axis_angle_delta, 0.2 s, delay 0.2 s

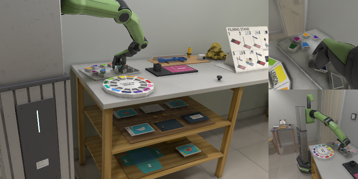R 194 -604 31, -11 36 -93, 95 30 0, 17, tips 15 24 124, 15 69 125, 6 44 68, -10 41 59. Base. Camera -967 233 488, 71 -60 -38, -63 -78 6

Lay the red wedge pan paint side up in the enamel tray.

position: 0.1 -0.2 2.9; rotation: 0.78 0.00 0.62 4.1; gripper: 0.2; thumb: 0.1 1.5 -0.3; index: 0.1 -1.3 -0.3; middle: 0.0 0.0 -0.4; ring: 0.0 0.1 -0.3
base: 0.0 0.0 0.0
